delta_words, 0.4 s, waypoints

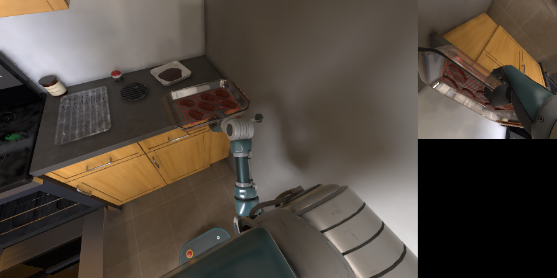R 31 490 491, -42 -1 91, 0 100 1, 13, tips 16 52 116, 21 80 125, 4 80 125, -13 80 121, -27 79 109. Base. Head -25 55. Camera 1551, 0 82 57, 100 0 0

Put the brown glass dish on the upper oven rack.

R left 1 up 5 near 1 tipaway 2 tipleft 1 close 13t503512494i499477495m500487497r500495500l499498500 B478543500 E500500
